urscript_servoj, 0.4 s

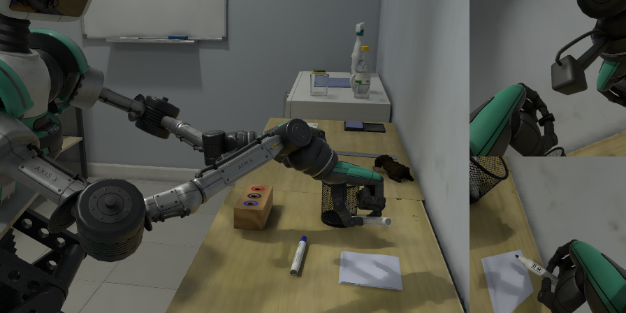R joints 71 26 -49 77 24 -64 12, 739 -160 846, 29 -28 -92, 91 37 18, 1, tips 18 35 106, 19 57 108, 6 45 62, -10 43 56, -22 41 51. L joints 72 26 -76 98 -32 -63 91, 683 -1 923, 85 -8 -52, -52 2 -85, 1, tips 19 -35 106, 19 -55 107, 6 -45 63, -10 -42 56, -22 -41 51. Torso joints 161. Base. Camera 473 -1024 1259, 3 95 -31, 100 -3 0
servoj([1.2450, 0.4483, -0.8541, 1.3474, 0.4260, -1.1125, 0.2050]) # right
rq_move(252) # right
set_thumb([0.018, 0.035, 0.106]) # right
set_index([0.019, 0.057, 0.108]) # right
set_middle([0.006, 0.045, 0.062]) # right
set_ring([-0.010, 0.043, 0.056]) # right
set_little([-0.022, 0.041, 0.051]) # right
servoj([1.2545, 0.4591, -1.3188, 1.7128, -0.5642, -1.0973, 1.5812]) # left
rq_move(253) # left
set_thumb([0.019, -0.035, 0.106]) # left
set_index([0.019, -0.055, 0.107]) # left
set_middle([0.006, -0.045, 0.063]) # left
set_ring([-0.010, -0.042, 0.056]) # left
set_little([-0.022, -0.041, 0.051]) # left
set_torso([0.161])
set_base([0.000, 0.000, 0.0000])

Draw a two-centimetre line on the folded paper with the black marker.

servoj([1.2696, 0.4149, -0.9756, 1.2273, 0.2668, -1.0064, 0.0866]) # right
rq_move(255) # right
set_thumb([0.021, 0.055, 0.094]) # right
set_index([0.023, 0.036, 0.093]) # right
set_middle([0.006, 0.045, 0.063]) # right
set_ring([-0.010, 0.044, 0.055]) # right
set_little([-0.021, 0.041, 0.052]) # right
servoj([1.2547, 0.4516, -1.3190, 1.7096, -0.5638, -1.1136, 1.5675]) # left
rq_move(255) # left
set_thumb([0.021, -0.055, 0.093]) # left
set_index([0.023, -0.036, 0.093]) # left
set_ring([-0.010, -0.043, 0.057]) # left
